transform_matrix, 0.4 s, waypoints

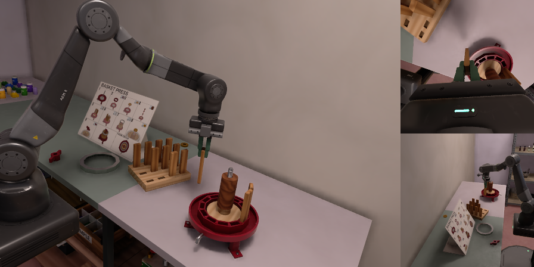R 504 -331 216, 0 1 -100, 50 -87 -1, 11. Base. Camera -235 -815 643, 76 52 -38, 60 -79 11
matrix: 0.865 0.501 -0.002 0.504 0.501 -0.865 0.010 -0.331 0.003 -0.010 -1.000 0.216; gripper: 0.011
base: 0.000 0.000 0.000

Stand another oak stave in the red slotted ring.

matrix: 0.535 0.845 -0.002 0.515 0.845 -0.535 0.005 -0.483 0.004 -0.004 -1.000 0.227; gripper: 0.000
